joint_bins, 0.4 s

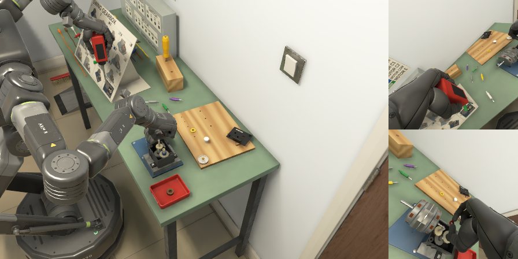R joints 55 89 -65 131 51 -56 55, 389 -351 112, 1 0 -100, 100 -1 1, 1, tips 18 34 106, 18 57 108, 6 44 64, -10 42 58, -22 41 52. L joints 117 21 -85 132 80 -92 101, 320 0 284, 0 0 -100, -98 17 0, 36, tips 15 -19 124, 21 -70 125, 4 -70 125, -13 -67 121, -27 -67 109. Torso joints 286. Base. Camera 47 -1082 992, 37 58 -72, 86 -51 3

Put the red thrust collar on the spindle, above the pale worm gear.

124 132 125 130 122 134 132 0 128 128 128 128 128 128 128 128 128 128 128 128 128 128 128 128 128 128 128 128 128 128 55 128 128 128 128 128 128 128 128 128 128 128 128 128 128 128 128 128 128 128
